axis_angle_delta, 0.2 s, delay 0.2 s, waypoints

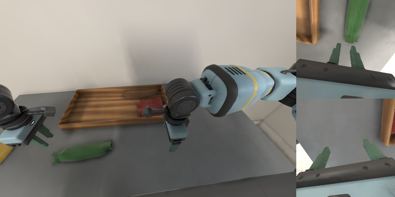R 357 -114 111, 0 1 -100, 100 0 0, 88. L 397 344 112, 0 0 -100, -100 1 0, 26. Base. Head -7 45. Camera 166 -10 512, 71 -9 -70, -12 -99 0

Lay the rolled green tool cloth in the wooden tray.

right position: 0.0 0.0 0.0
left position: -0.3 -1.5 0.0; rotation: -0.78 0.43 -0.46 0.1
base: 0.1 1.2 -0.1
head: 0.1 0.0
